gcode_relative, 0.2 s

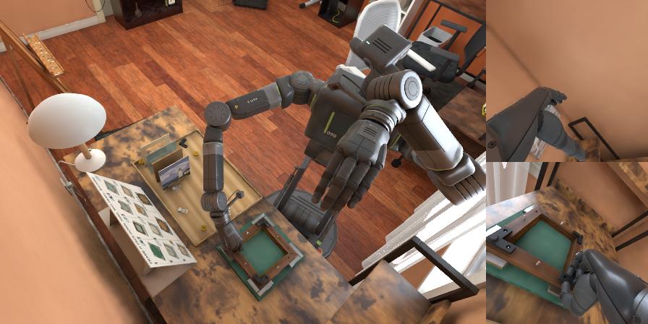R 520 -150 46, -2 2 -100, 33 94 2, 4, tips 18 33 106, 18 60 107, 7 45 65, -10 42 58, -22 41 52. L 569 38 710, 59 0 -81, -81 0 -59, 96, tips 15 12 123, 21 -106 124, 4 -106 125, -13 -107 122, -28 -104 102. Base. Camera 893 35 1145, -53 -27 -81, -56 82 8

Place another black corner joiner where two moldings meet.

T1 G91 G1 X-0.7 Y0.9 Z-3.3 A-1.9 B0.6 C1.5 S0.5
T2 G91 G1 X-0.1 Y-0.3 Z0.0
